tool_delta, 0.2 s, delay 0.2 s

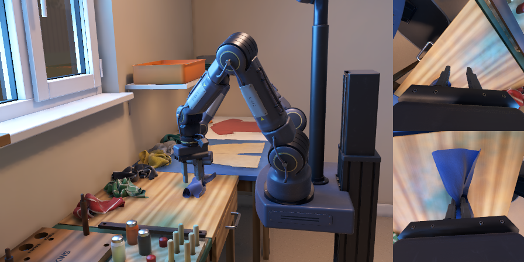R -8 568 1534, 0 100 0, 97 0 -25, 9. L -33 462 1267, 0 100 0, -90 0 -43, 39. Base. Camera 1353, -1 23 97, 100 4 0

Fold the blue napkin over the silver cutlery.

R505500475500500506497 L500500500 B500500500
